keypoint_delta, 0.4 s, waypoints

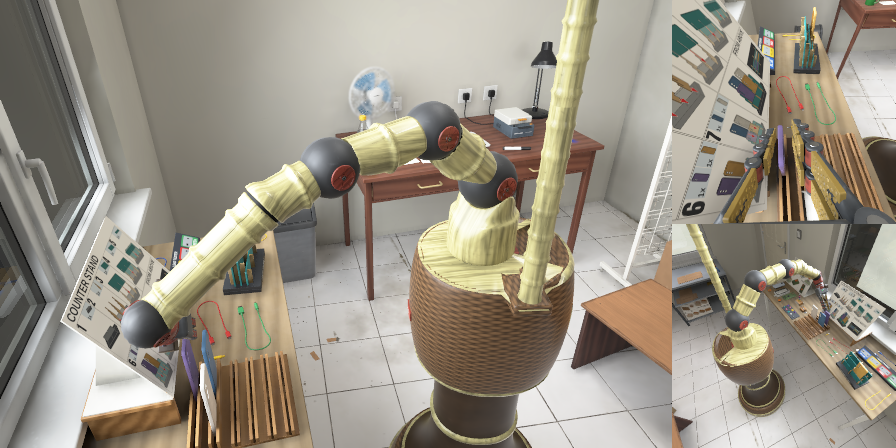R -389 743 822, -13 70 70, 98 -1 18, 24. Base. Camera 871, -3 51 86, 100 6 0

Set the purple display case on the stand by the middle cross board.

R498501478499500499499500500
